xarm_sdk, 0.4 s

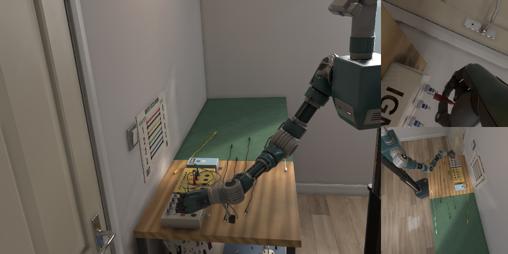R 702 -51 83, 60 -74 -31, 78 62 2, 0, tips 18 35 106, 19 55 108, 7 44 64, -10 42 57, -22 41 52. Base. Camera 713 1201 851, -6 -94 -34, -99 9 -8
arm.set_servo_cartesian([702.3, -51.2, 83.3, 176.6, 71.8, 125.4])
arm.set_gripper_position(0)
arm.move_thumb(18.1, 34.7, 106.5)
arm.move_index(19.0, 55.1, 108.1)
arm.move_middle(6.7, 44.1, 64.2)
arm.move_ring(-9.9, 42.1, 57.2)
arm.move_little(-21.5, 41.0, 52.0)
base.move(0.0, 0.0, 0.0)

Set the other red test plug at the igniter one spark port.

arm.set_servo_cartesian([703.2, -51.7, 70.9, 176.5, 71.8, 125.3])
arm.move_thumb(18.4, 38.3, 105.0)
arm.move_index(19.6, 50.9, 105.9)
arm.move_middle(6.7, 44.1, 64.4)
arm.move_ring(-10.0, 42.1, 57.0)
arm.move_little(-21.1, 41.0, 52.1)
base.move(0.0, -0.2, 0.0)
